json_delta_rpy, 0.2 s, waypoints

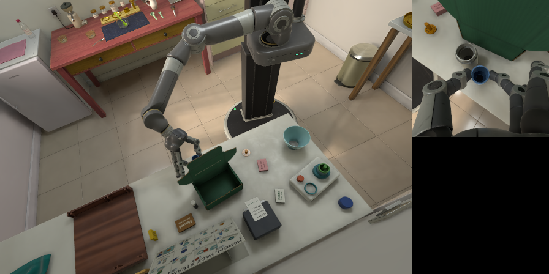R 508 -504 70, 46 47 -75, 71 -71 0, 32, tips 0 -29 175, 30 110 169, 0 26 177, -30 108 170. Base. Camera 974 -385 951, -54 -4 -84, 15 98 -15

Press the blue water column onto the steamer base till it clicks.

{"arm": {"position": {"x": 0.3, "y": -0.1, "z": 127.5}, "rotation": {"roll": 0.0, "pitch": 0.0, "yaw": -0.2}, "grip": 0.12, "thumb": {"thumb_x": 0.0, "thumb_y": 22.4, "thumb_z": -8.1}, "index": {"index_x": 0.0, "index_y": -6.1, "index_z": 3.5}, "middle": {"middle_x": 0.0, "middle_y": -34.8, "middle_z": -15.3}, "ring": {"ring_x": 0.0, "ring_y": -6.3, "ring_z": 2.9}}}
